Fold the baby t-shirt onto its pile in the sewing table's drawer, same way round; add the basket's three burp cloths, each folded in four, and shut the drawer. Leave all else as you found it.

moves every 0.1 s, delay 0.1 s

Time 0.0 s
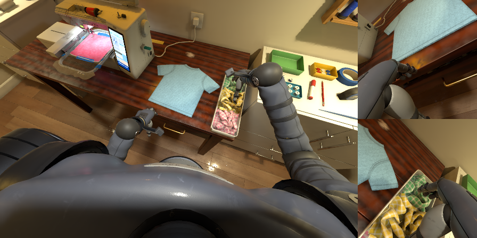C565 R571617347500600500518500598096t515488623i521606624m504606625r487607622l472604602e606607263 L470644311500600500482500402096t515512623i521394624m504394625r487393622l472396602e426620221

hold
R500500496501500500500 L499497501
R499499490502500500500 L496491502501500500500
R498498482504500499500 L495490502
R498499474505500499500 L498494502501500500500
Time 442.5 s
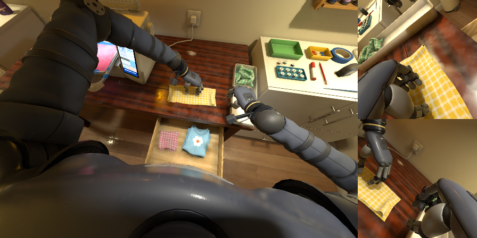C565 R562618331496592539489461591022t515528625i521566625m504566625r487566622l472568609e631589239 L522642359500600500401500512036t515479625i521428625m504428625r488427622l472426609e450540333

L500506500e497510501
L499505500
hold
R500500500
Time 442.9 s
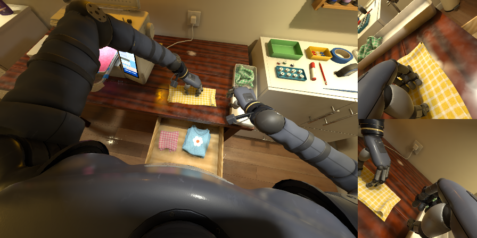C565 R562618331496592539489461591022t515528625i521566625m504566625r487566622l472568609e631589239 L522645359500600500401500512035t515478625i521428625m504428625r488427622l472426609e449543334

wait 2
Lt502485500i500507501m500508502r499508501l499511500
Lt502483500i501507501r498507502
Lt502483499i501507501m500508501r499508501l499511500
Li500508500m500511498r501510499l501508500
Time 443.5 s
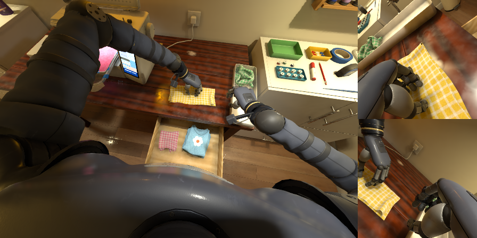C565 R562618331496592539489461591022t515528625i521566625m504566625r487566622l472568609e631589239 L522644359501600500401500512020t516468625i522433626m504433627r486433623l471434610e450543334

Li499509499m500511498r501511498
Li499510498m500510498
Li499509498
Lm500503499
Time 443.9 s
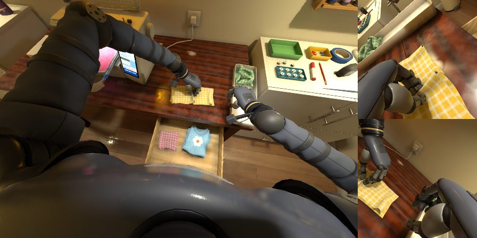C565 R562618331496592539489461591022t515528625i521566625m504566625r487566622l472568609e631589239 L522645359501600500401501512002t517460624i521442626m504445625r487444622l472442610e449544334

hold
hold
L499501500
L499499500
L500496499e495500500
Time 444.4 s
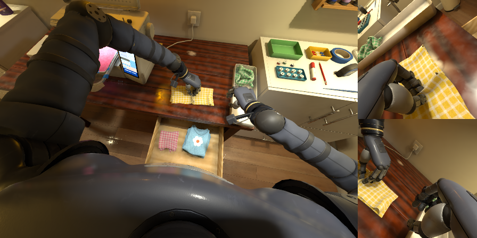C565 R562618331496592539489461591022t515528625i521566625m504566625r487566622l472568609e631589239 L522644359501600500401501512001t517461624i521445625m504446625r487445621l472442610e449543334

L500493500
L500491500
L500489500
L500490500e496496500
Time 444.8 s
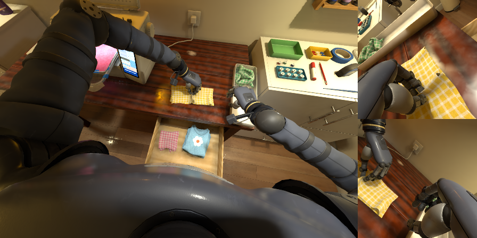C565 R562618331496592539489461591022t515528625i521566625m504566625r487566622l472568609e631589239 L522641359501600500401500513001t517462625i521445625m504447625r487445621l472442610e448542333

L500492500e494499500
L500494500e497498500
L500496500
L500497500
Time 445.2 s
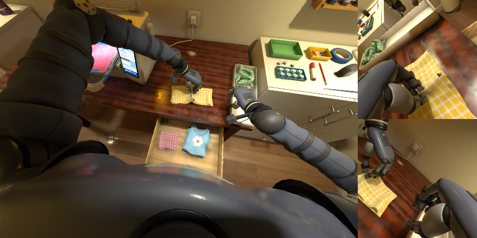C565 R562618331496592539489461591022t515528625i521566625m504566625r487566622l472568609e631589239 L522638359501600500401500512001t517462625i521445625m504447625r487445621l472442610e446540333

hold
hold
hold
L500497500
L500493500
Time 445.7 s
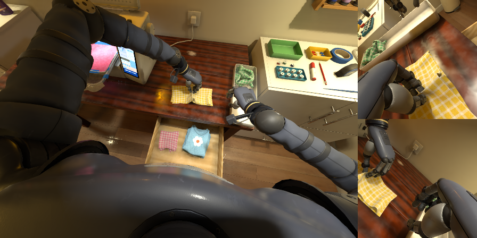C565 R562618331496592539489461591022t515528625i521566625m504566625r487566622l472568609e631589239 L522638359500600500401500512001t517462625i521445625m504447625r487445621l472442610e446540333

L500488499500499500500
L500485499
L499481500500499500500
L499478499
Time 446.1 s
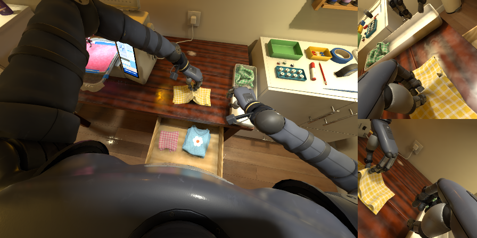C565 R562618331496592539489461591022t515528625i521566625m504566625r487566622l472568609e631589239 L522632359501600500401501511001t517462625i521445625m504447625r487445621l472442610e445536333

L500476499500498500500
L500476498
L498477497500496501500
L497478495499492501500
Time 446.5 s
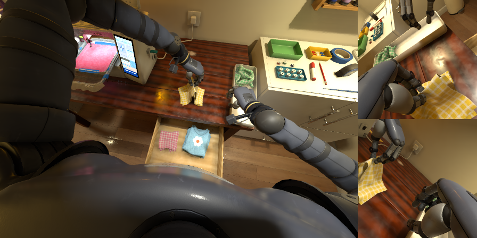C565 R562618331496592539489461591022t515528625i521566625m504566625r487566622l472568609e631589239 L522621358500600500400500508001t517462625i521445625m504447625r487445621l472442610e444527331

L496479492500490500500
L494481490500490500500
L492484489500491500500
L493487490500492500500
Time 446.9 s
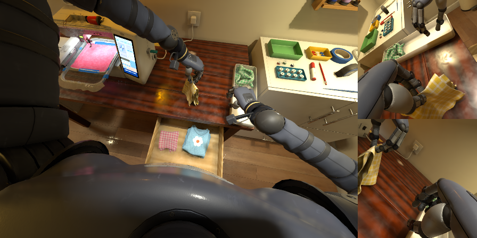C565 R562618331495592539489461591022t515528625i521566625m504566625r487566622l472568609e631589239 L520613355500600500400500494001t517462625i521445625m504447625r487445621l472442610e442515327

L495491493500495500500
L497495495500497500500
L498497497
L499499499
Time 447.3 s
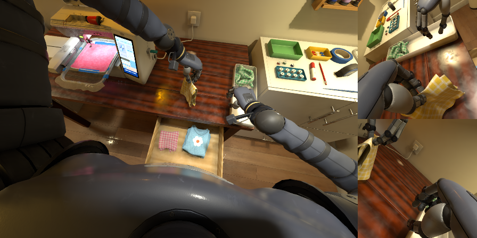C565 R562618331496592539489461591022t515528625i521566625m504566625r487566622l472568609e631589239 L518609351500600500401500486001t517462625i521445625m504447625r487445621l472442610e441508324

hold
hold
hold
hold
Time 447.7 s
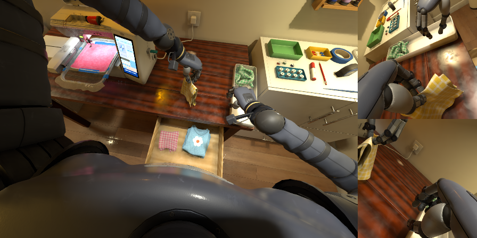C565 R562618331496592539489461591022t515528625i521566625m504566625r487566622l472568609e631589239 L518609351500600500401500486001t517462625i521445625m504447625r487445621l472442610e441508324

hold
hold
hold
L500500500500499500500
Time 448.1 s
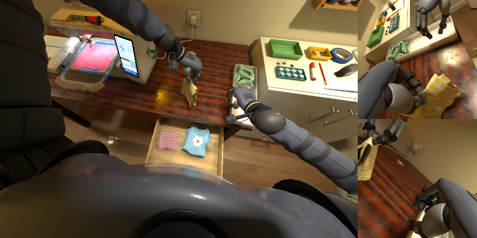C565 R562618331496592539489461591022t515528625i521566625m504566625r487566622l472568609e631589239 L518609351500600500401500486001t517462625i521445625m504447625r487445621l472442610e441508324

hold
hold
hold
hold
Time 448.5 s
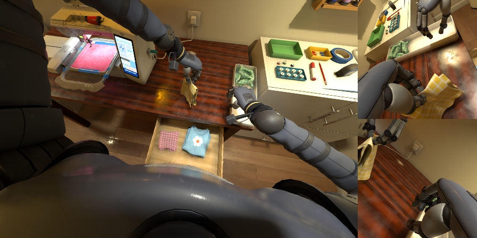C565 R562618331496592539489461591022t515528625i521566625m504566625r487566622l472568609e631589239 L518609351500600500401500485001t517462625i521445625m504447625r487445621l472442610e441508324

hold
hold
hold
hold
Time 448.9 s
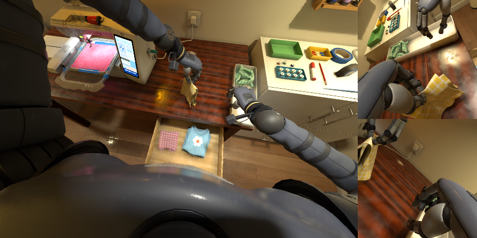C565 R562618331496592539489461591022t515528625i521566625m504566625r487566622l472568609e631589239 L518609351500600500401500486001t517462625i521445625m504447625r487445621l472442610e441508324

hold
hold
hold
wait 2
L503499498500500499500
